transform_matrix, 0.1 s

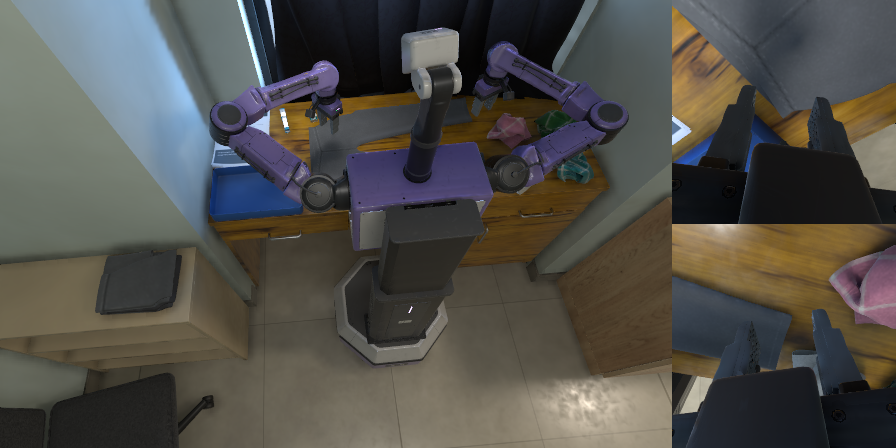R 443 -333 172, 0 0 -100, 42 -91 0, 45. L 434 198 173, 0 0 -100, -77 -64 0, 45. Base. Camera -488 213 1179, 47 0 -88, -9 -99 -4
right matrix: 0.908 0.419 0.002 0.443 0.419 -0.908 0.000 -0.333 0.002 0.001 -1.000 0.172; gripper: 0.045
left matrix: 0.642 -0.767 -0.002 0.434 -0.767 -0.642 0.001 0.198 -0.002 0.001 -1.000 0.173; gripper: 0.045
base: 0.000 0.000 0.000

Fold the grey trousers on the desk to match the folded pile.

right matrix: 0.908 0.419 0.002 0.444 0.419 -0.908 -0.002 -0.332 0.001 0.003 -1.000 0.173
left matrix: 0.642 -0.767 -0.002 0.434 -0.767 -0.642 0.000 0.200 -0.001 0.001 -1.000 0.173
base: 0.001 0.000 -0.023
